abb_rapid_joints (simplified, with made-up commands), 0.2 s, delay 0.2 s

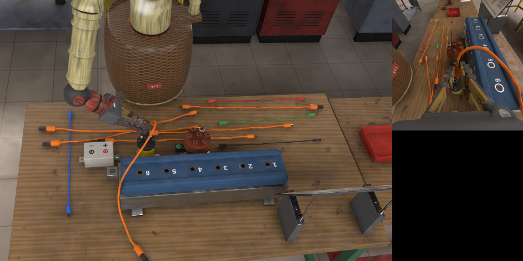R joints 35 26 42 91 47 65 21, 467 -78 1049, 4 78 -62, 100 -6 0, 15. Torso joints 411. Base. Camera 1424 -221 2262, -59 21 -78, 20 97 11
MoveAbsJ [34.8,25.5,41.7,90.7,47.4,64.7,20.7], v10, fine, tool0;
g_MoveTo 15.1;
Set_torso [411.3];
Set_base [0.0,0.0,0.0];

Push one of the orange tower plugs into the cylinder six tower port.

MoveAbsJ [27.1,31.0,44.9,89.2,61.7,72.8,13.8], v300, fine, tool0;
g_MoveTo 0.0;
Set_base [0.1,-0.1,0.0];
